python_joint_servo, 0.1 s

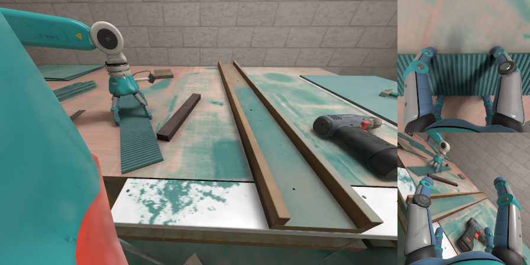R joints 22 50 -25 118 118 -41 40, 398 -112 215, 16 98 -10, 98 -17 -14, 126, tips 0 -73 123, 72 0 123, 0 72 123, -72 0 123. L joints -25 73 9 117 -110 83 -46, 246 526 11, 0 0 -100, 46 -89 0, 121, tips 0 69 124, 67 0 123, 0 -65 123, -65 0 124. Torso joints 497. Camera 134 63 244, 54 58 -61, 74 -68 0
right.servo_j([0.376, 0.875, -0.441, 2.067, 2.061, -0.717, 0.705])
right.gripper.move(0.126)
right.move_thumb(0.000, -0.073, 0.123)
right.move_index(0.072, 0.000, 0.123)
right.move_middle(0.000, 0.072, 0.123)
right.move_ring(-0.072, 0.000, 0.123)
left.servo_j([-0.432, 1.271, 0.149, 2.043, -1.920, 1.440, -0.808])
left.gripper.move(0.121)
left.move_thumb(0.000, 0.069, 0.124)
left.move_index(0.067, 0.000, 0.123)
left.move_middle(0.000, -0.065, 0.123)
left.move_ring(-0.065, 0.000, 0.124)
torso.move(0.497)

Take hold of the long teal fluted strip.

right.servo_j([0.379, 0.875, -0.443, 2.067, 2.059, -0.716, 0.707])
left.servo_j([-0.433, 1.266, 0.142, 2.042, -1.938, 1.431, -0.802])
left.gripper.move(0.106)
left.move_thumb(0.000, 0.032, 0.126)
left.move_index(0.002, 0.000, 0.113)
left.move_middle(0.000, -0.001, 0.111)
left.move_ring(-0.002, 0.000, 0.112)
